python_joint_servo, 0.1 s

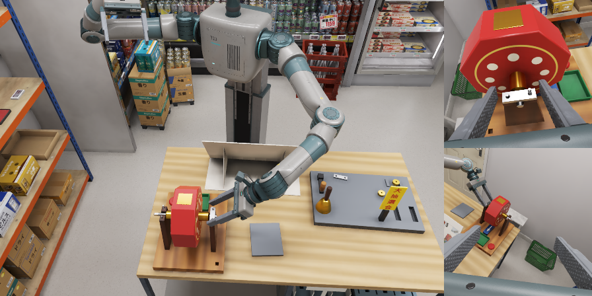R joints 91 53 -29 128 -86 90 24, 511 -198 610, 66 56 -51, 72 -66 20, 128. L joints 77 49 -79 66 -56 58 -62, 789 296 211, 32 -69 -65, -91 -42 1, 72. Torso joints 806. Base. Camera 1337 666 1216, -60 -35 -72, -48 88 -3
right.servo_j([1.586, 0.921, -0.502, 2.241, -1.505, 1.569, 0.411])
right.gripper.move(0.128)
left.servo_j([1.350, 0.851, -1.385, 1.156, -0.974, 1.006, -1.074])
left.gripper.move(0.072)
torso.move(0.806)
base.move(0.000, 0.000, 0.000)

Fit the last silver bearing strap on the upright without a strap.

left.servo_j([1.352, 0.853, -1.384, 1.158, -0.974, 1.008, -1.072])
